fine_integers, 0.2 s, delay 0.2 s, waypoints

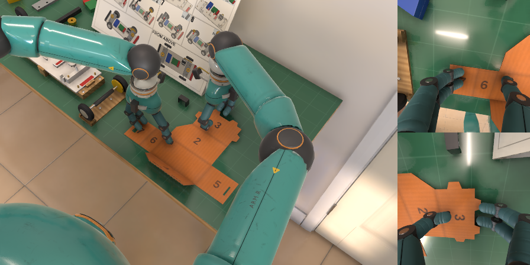R 603 -77 10, -10 -3 -99, 97 -24 -9, 42, tips 0 -29 129, 12 32 133, -12 28 131. L 505 79 18, -1 6 -100, -16 -99 -6, 68, tips 0 77 144, 12 -8 147, -12 -8 147. Base. Camera 13 -244 869, 52 18 -84, 40 -92 5
60343,-7742,1010,-24367,-19126,1471,4163,0,-2870,12914,1152,3215,13293,-1151,2790,13066,50481,7945,1794,-30694,2421,176,6805,0,7746,14437,1152,-754,14661,-1151,-784,14701,0,0,0

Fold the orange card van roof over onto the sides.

59756,-7479,3002,-24206,-19089,1473,3731,0,-2884,12889,1152,2333,12959,-1151,2847,13047,50214,8053,1193,-30522,2365,124,6602,0,7515,14544,1152,-773,14683,-1151,-793,14712,24,-35,0
